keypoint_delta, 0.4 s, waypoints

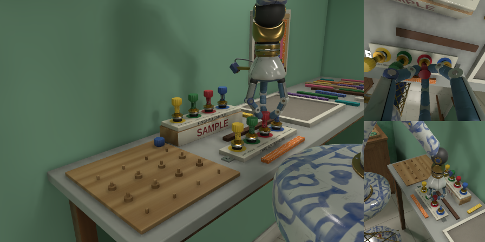R 209 241 760, 1 100 -1, 92 0 39, 20, tips 0 -18 145, 17 7 145, -14 11 145. Base. Camera 314, -1 32 95, 100 4 0

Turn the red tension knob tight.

R501499499511501512486501492t500516491i473495485m519478484 B501501500
